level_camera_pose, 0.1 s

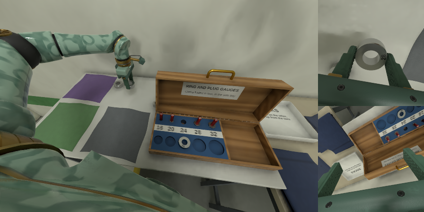R 268 -19 49, 4 99 12, -92 -1 39, 110. L -166 391 472, -1 100 1, -15 1 -99, 52. Base. Head 23 52. Camera 481, 0 78 62, 100 0 0
R567495262504599512408499539110 L459598368499600501485501401052 B500500500 E500500

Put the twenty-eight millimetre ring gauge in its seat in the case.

L458596356499600500485500401041 E500501
